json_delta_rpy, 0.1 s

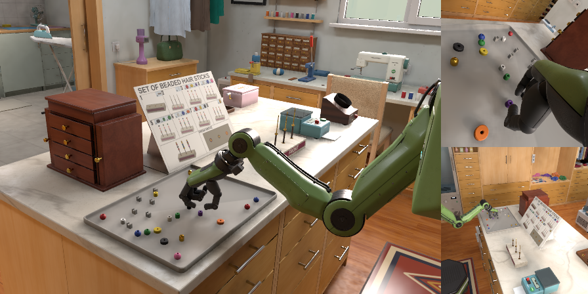R 608 -74 19, 0 0 -100, 97 26 0, 10, tips 18 29 106, 18 65 108, 6 43 74, -10 40 66. Base. Camera 172 731 551, 40 -84 -36, -89 -44 4

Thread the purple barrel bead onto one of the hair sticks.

{"arm": {"position": {"x": 0.0, "y": 1.0, "z": -6.2}, "rotation": {"roll": -0.1, "pitch": 0.1, "yaw": -0.2}}}
